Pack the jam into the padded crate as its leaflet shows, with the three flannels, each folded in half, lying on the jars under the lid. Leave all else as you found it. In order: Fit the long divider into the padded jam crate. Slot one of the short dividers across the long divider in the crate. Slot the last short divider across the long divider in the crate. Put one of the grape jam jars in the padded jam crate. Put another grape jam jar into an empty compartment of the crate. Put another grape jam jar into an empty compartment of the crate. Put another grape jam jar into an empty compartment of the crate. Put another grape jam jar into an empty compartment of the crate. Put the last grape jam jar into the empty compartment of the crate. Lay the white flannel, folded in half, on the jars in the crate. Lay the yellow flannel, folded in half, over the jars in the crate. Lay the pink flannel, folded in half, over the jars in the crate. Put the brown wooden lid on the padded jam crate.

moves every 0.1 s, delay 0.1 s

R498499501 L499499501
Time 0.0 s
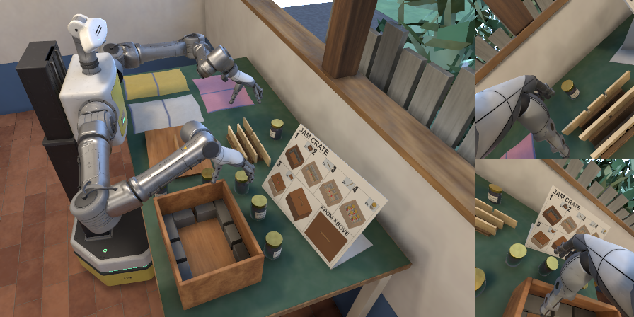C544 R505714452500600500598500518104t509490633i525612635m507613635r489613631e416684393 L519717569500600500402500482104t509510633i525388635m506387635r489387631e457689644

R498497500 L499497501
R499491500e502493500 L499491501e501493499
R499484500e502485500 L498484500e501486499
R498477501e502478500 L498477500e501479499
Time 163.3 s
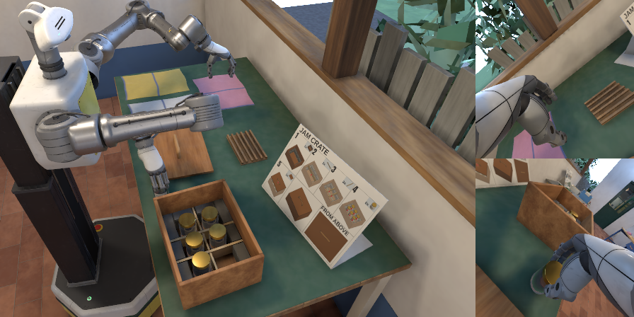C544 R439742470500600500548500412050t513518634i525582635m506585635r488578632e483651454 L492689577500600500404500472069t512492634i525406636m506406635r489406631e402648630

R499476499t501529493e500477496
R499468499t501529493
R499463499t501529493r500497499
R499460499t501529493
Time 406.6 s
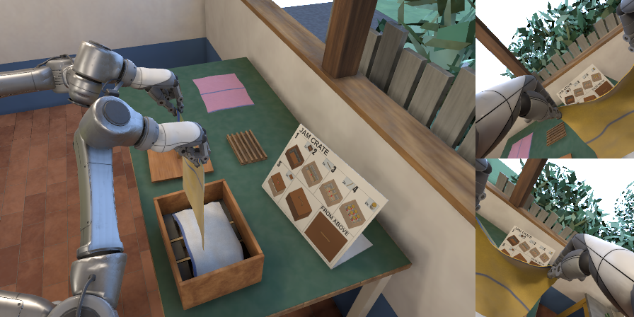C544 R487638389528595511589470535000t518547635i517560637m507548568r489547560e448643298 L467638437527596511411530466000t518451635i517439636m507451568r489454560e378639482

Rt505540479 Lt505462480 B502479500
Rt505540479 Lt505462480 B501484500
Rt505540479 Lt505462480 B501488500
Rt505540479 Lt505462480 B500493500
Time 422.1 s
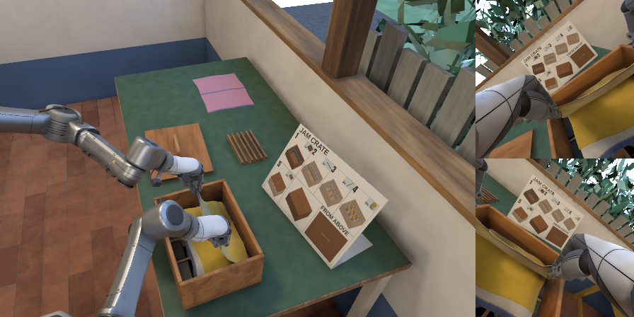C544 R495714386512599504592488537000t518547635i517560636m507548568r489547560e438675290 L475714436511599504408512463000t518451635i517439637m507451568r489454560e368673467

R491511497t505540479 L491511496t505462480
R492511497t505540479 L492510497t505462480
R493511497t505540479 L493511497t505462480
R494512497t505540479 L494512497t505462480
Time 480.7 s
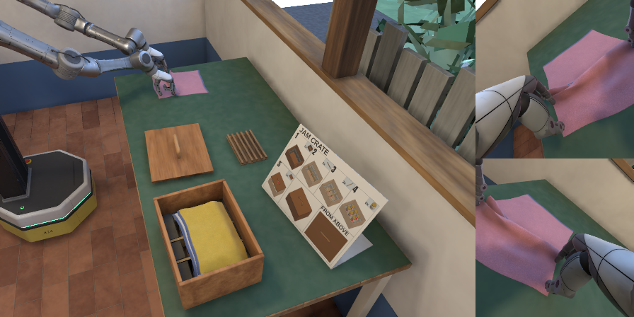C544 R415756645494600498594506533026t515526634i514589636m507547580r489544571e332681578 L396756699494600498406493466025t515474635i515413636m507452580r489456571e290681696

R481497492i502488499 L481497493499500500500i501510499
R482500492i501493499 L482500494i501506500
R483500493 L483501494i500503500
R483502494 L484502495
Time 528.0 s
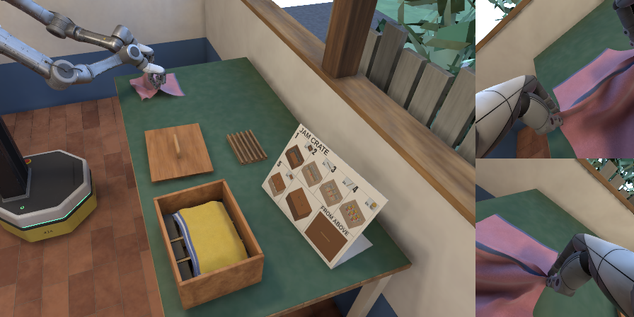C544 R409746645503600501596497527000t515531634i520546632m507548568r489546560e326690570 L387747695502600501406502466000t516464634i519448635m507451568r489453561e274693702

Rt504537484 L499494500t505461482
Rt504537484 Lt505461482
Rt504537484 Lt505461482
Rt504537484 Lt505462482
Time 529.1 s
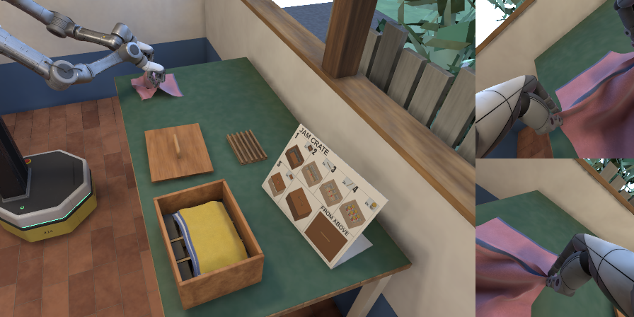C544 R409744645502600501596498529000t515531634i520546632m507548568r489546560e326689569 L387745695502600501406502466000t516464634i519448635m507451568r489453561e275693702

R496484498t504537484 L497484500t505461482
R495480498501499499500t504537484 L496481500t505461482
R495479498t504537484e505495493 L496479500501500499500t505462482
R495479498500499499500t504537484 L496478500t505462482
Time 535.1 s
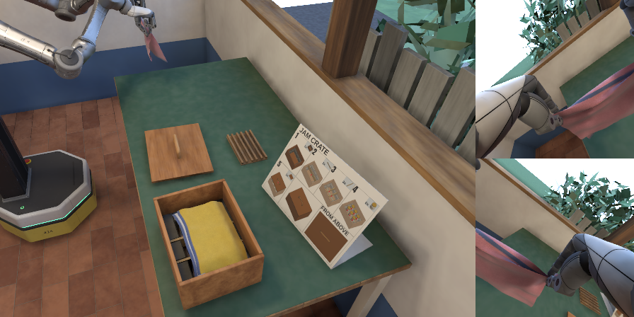C544 R408675646519598507592480533000t515532634i520546633m507548568r489546560e341671563 L388676697518598507408520467000t516464634i519448635m507451568r489453561e284676715

Rt504537485 Lt505462482 B500492500
R499499498t504537485 Lt505462482 B500488500
Rt504537484 Lt505462482 B500484500
Rt504537484 Lt505462482 B500479501
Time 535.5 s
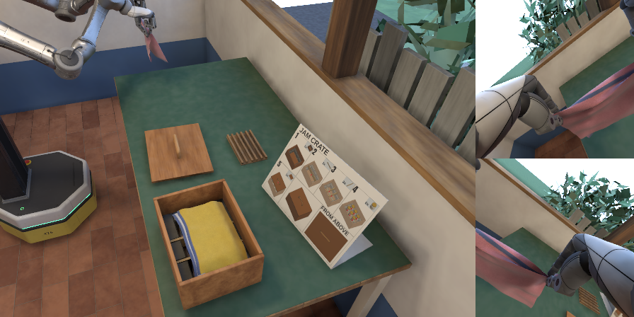C544 R409675644519598507592480533000t515532634i520546633m507548568r489546560e342671560 L388676695519598507408520467000t516464634i519448635m507451568r489453561e285676712

Rt504537484 Lt505462482 B500474501
Rt504537485 Lt505462482 B499470500
Rt504537485 Lt505462482 B499466500
Rt504537484 Lt505462482 B500462501
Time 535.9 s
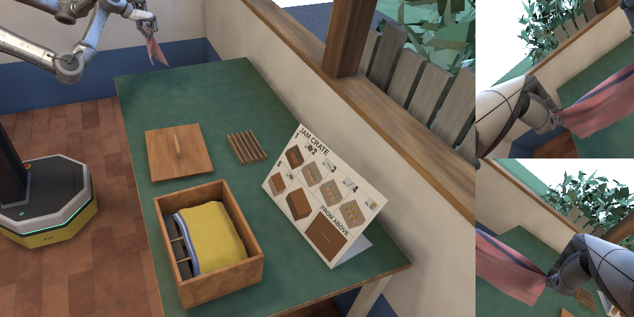C544 R412675634519598507592480533000t515532634i520546633m507548568r489546560e345671550 L392676686519598507408520467000t516464634i519448635m507451568r489453561e288676703

Rt504537484 Lt505462482 B500458501
Rt504537484 Lt505462482 B500455501
Rt504537484 Lt505462482 B500451501
Rt504537485 Lt505462482 B499447501
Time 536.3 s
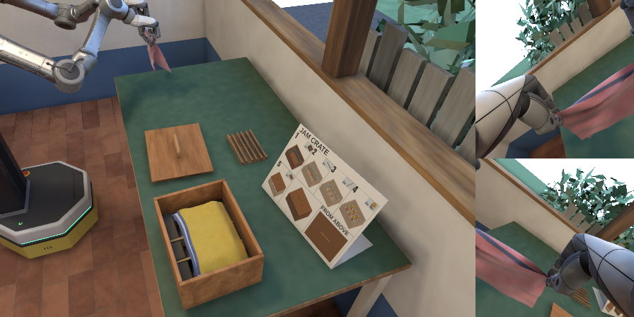C544 R418675618519598507592480533000t515532634i520546633m507548568r489546560e351671534 L397676670518598507408520466000t516464634i519448635m507451568r489453561e294676686

Rt504537485 Lt505462482 B499444501
Rt504537484 Lt505462482 B499441501
Rt504537484 Lt505462482 B500438501
Rt504537484 Lt505462482 B500435501
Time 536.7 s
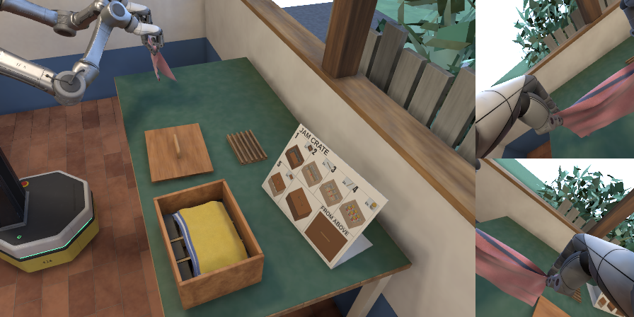C544 R425675597519598507592480534000t515532634i520546633m507548568r489546560e359671513 L405676648519598507408520466000t516464634i519448635m507451568r489453561e301676665

Rt504537484 Lt505462482 B500433501
Rt504537485 Lt505462482 B499431501
Rt504537485 Lt505462482 B499429501
Rt504537484 Lt505462482 B499427501
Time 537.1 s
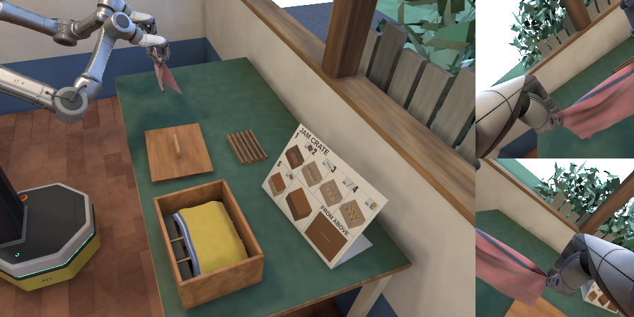C544 R435675571519598507592480534000t515532634i520546633m507548568r489546560e369671487 L415676622518598507408520466000t516464634i519448635m507451568r489453561e311676638

Rt504537484 Lt505462482 B499425501
Rt504537484 Lt505462482 B499424501
Rt504537484 Lt505462482 B500424501
Rt504537485 Lt505462482 B500423501
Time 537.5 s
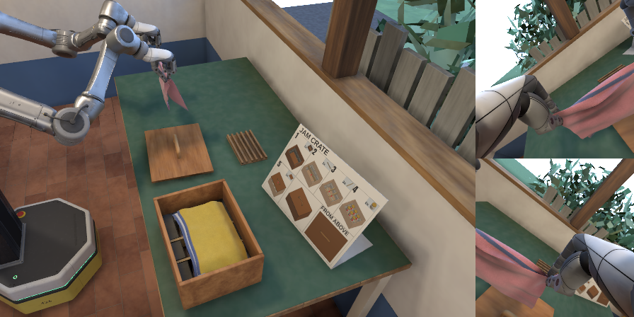C544 R446675542519598507592480534000t515532634i520546633m507548568r489546560e380671457 L425676593518598507408520465000t516464634i519448635m507451568r489453561e321676609

Rt504537485 Lt505462482 B500422501
Rt504537484 Lt505462482 B499422502
Rt504537484 Lt505462482 B499423502
Rt504537484 Lt505462482 B499423501
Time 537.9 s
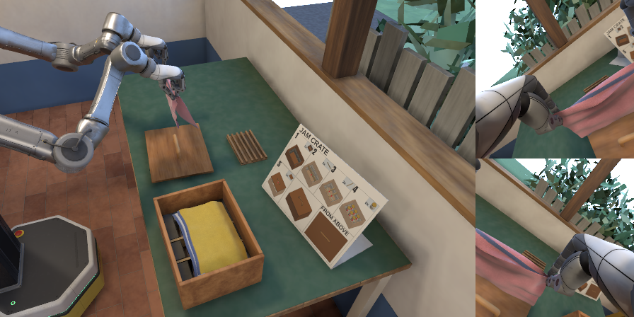C544 R457675512519598507592480535000t515532634i520546633m507548568r489546560e391671427 L436676563518598508408520465000t516464634i519448635m507451568r489453561e332676578

Rt504537484 Lt505462482 B500423501
Rt504537484 Lt505462482 B500424501
Rt504537485 Lt505462482 B499425501
Rt504537485 Lt505462482 B499426501
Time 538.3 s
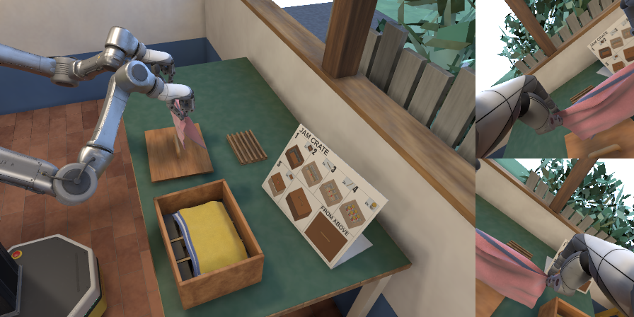C544 R468675482519598507591480535000t515532634i520546633m507548568r489546560e403671397 L447676533518598508409520465000t516464634i519448635m507451568r489453561e343676548

Rt504537484 Lt505462482 B499428501
Rt504537484 Lt505462482 B500431501
Rt504537484 Lt505462482 B500433501
Rt504537484 Lt505462482 B500435501
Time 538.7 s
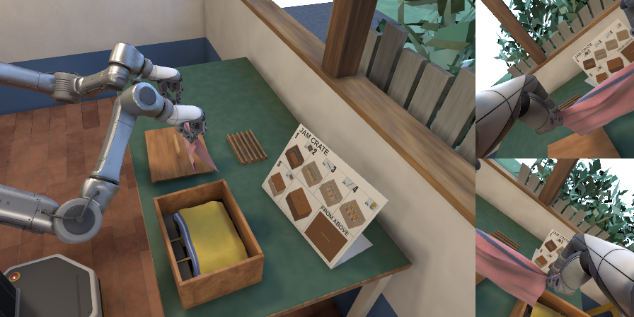C544 R479675453519598508591480535000t515532634i520546633m507548568r489546560e414671369 L457676504518598508409520465000t516464634i519448635m507451568r489453561e353676520

Rt504537484 Lt505462482 B499437501
Rt504537485 Lt505462482 B499440501
Rt504537485 Lt505462482 B500444501
Rt504537484 Lt505462482 B500447501
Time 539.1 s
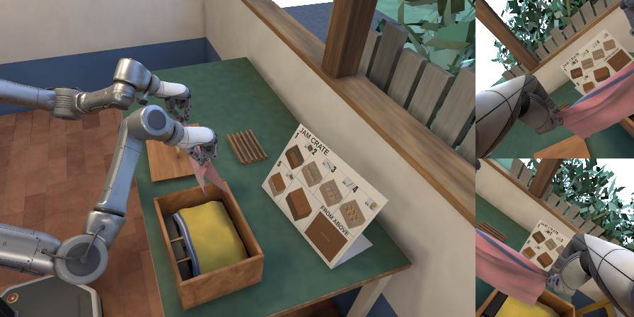C544 R488675429519598508591480536000t515532634i520546633m507548568r489546560e423671344 L467676480518598508409520464000t516464634i519448635m507451568r489453561e362676495

Rt504537484 Lt505462482 B499450501
Rt504537484 Lt505462482 B499454501
Rt504537484 Lt505462482 B500458501
Rt504537484 Lt505462482 B500461501
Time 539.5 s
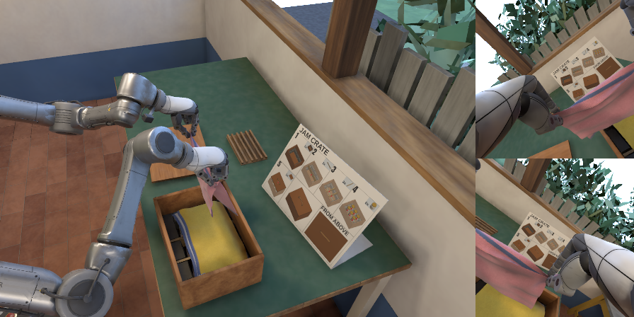C544 R496675410519598508591480536000t515532634i520546633m507548568r489546560e431671325 L474676461518598508409520464000t516464634i519448635m507451568r489453561e370676475

Rt504537485 Lt505462482 B500465501
Rt504537485 Lt505462482 B500470500
Rt504537484 Lt505462482 B500474500
Rt504537484 Lt505462482 B500478500
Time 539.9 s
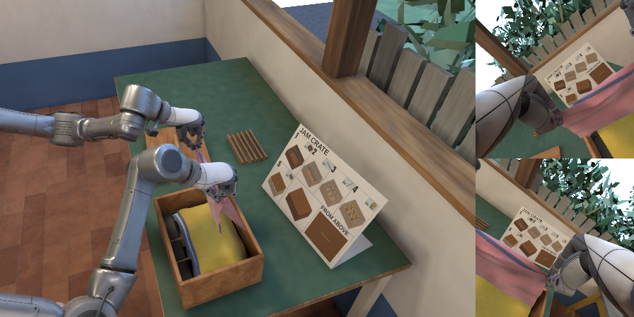C544 R501675396519598508591480536000t515532634i520546633m507548568r489546560e437671311 L479676447518598508409520464000t516464634i519448635m507451568r489453561e375676461

Rt504537484 Lt505462482 B500482501
Rt504537484 Lt505462482 B499487500
Rt504537484 Lt505462482 B499492500
Rt504537484 Lt505462482
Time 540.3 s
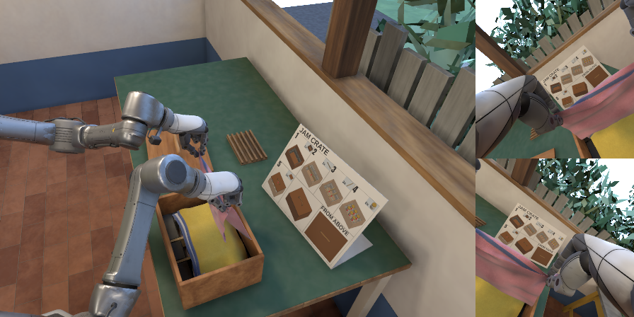C544 R504675389519598508591480536000t515532634i520546633m507548568r489546560e439671304 L482676440518598508409520464000t516464634i519448635m507451568r489453561e378676454

Rt504537484 Lt505462483
Rt504537484 Lt505462483
Rt504537484 Lt505462482
Rt504537484 Lt505462482
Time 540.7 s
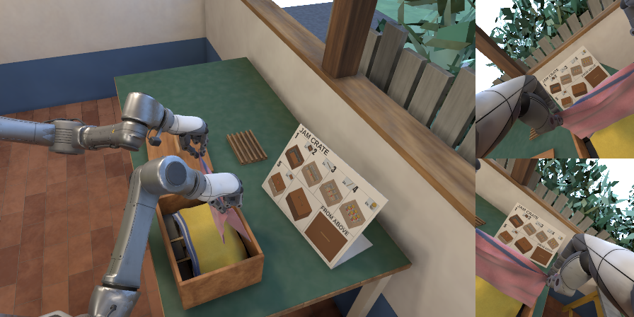C544 R504675389519598508591480536000t515532634i520546633m507548568r489546560e440671303 L482676439518598508409520464000t516463634i519448635m507451568r489453561e378676453

Rt504537484 Lt505462482
Rt504537484 Lt505462482
Rt504537484 Lt505462482
Rt504537484 Lt505462483
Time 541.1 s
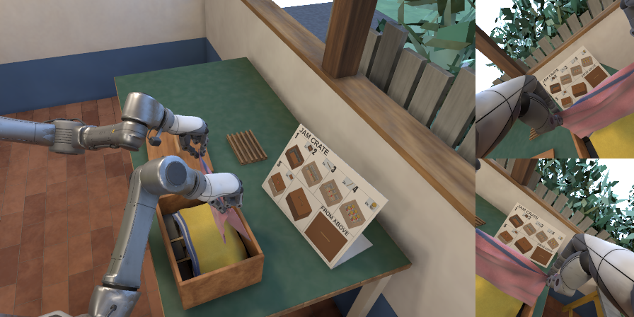C544 R504675388519598508591480536000t515532634i520546633m507548568r489546560e440671303 L482676439518598508409520464000t516463634i519448635m507451568r489453561e378676453

Rt504537484 Lt505462483
Rt504537484 Lt505462482
Rt504537484 Lt505462482
Rt504537484 Lt505462482
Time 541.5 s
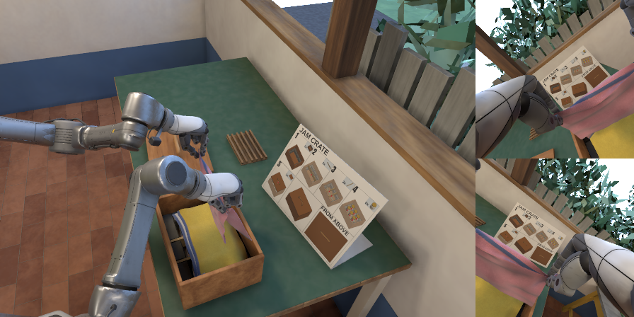C544 R504675388519598508591480536000t515532634i520546633m507548568r489546560e440671303 L482676439518598508409520464000t516463634i519447635m507451568r489453561e378676453

Rt504537484 Lt505462482
Rt504537485 Lt505462482
Rt504537485 Lt505462482
Rt504537484 Lt505462482
Rt504537484 Lt505462482
Rt504537484 Lt505462482
Rt504537484 Lt505462482
Rt504537484 Lt505462482
R501500501t504537484 L501500501t505462482
R507502503t504537484 L507501503t505462482
R512503505t504537484 L512501504t505462482
R514504505t504537484 L514502505t505462482
